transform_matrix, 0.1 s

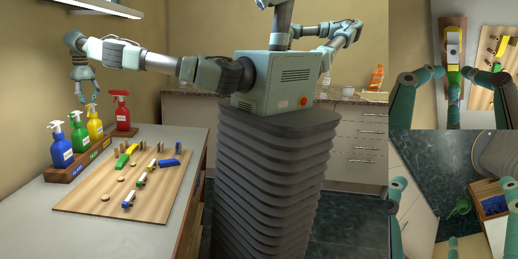R 306 -388 312, 0 0 -100, 0 100 0, 142, tips 0 -82 147, 71 41 147, -71 41 147. L 509 607 244, 0 -1 -100, -12 -99 1, 29, tips 0 22 146, 20 -11 147, -19 -11 146. Base. Camera -569 703 494, 80 -48 -36, -51 -86 2
right matrix: -1.000 0.001 0.000 0.306 0.001 1.000 0.001 -0.388 0.000 0.001 -1.000 0.312; gripper: 0.142; thumb: 0.000 -0.082 0.147; index: 0.071 0.041 0.147; middle: -0.071 0.041 0.147
left matrix: 0.992 -0.125 0.001 0.509 -0.125 -0.992 -0.007 0.607 0.002 0.007 -1.000 0.244; gripper: 0.029; thumb: 0.000 0.022 0.146; index: 0.020 -0.011 0.147; middle: -0.019 -0.011 0.146
base: 0.000 0.000 0.000

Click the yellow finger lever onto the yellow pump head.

right matrix: -1.000 0.001 0.000 0.306 0.001 1.000 0.002 -0.388 0.000 0.002 -1.000 0.312
left matrix: 0.992 -0.125 0.003 0.510 -0.125 -0.992 -0.004 0.607 0.004 0.003 -1.000 0.243; gripper: 0.020; thumb: 0.000 0.019 0.146; index: 0.016 -0.009 0.147; middle: -0.015 -0.009 0.146
